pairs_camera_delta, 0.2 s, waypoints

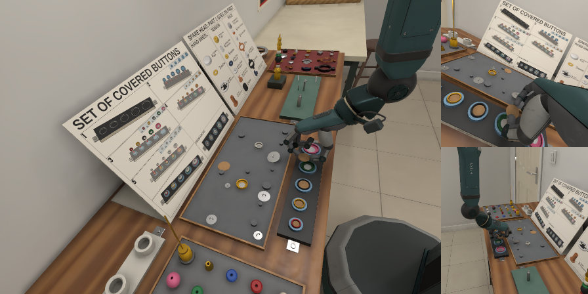R 212 29 567, -5 87 50, -86 -29 42, 13, tips 18 27 107, 18 66 108, 7 44 68. Camera 474, -12 -72 -68

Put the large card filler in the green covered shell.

position x=+11 y=+5 z=-2 rotation rx=+0.0 ry=+0.1 rz=+0.0 grip=-3 thumb thumb_x=+0 thumb_y=+1 thumb_z=-2 index index_x=+0 index_y=-3 index_z=-1 middle middle_x=+0 middle_y=+0 middle_z=+0
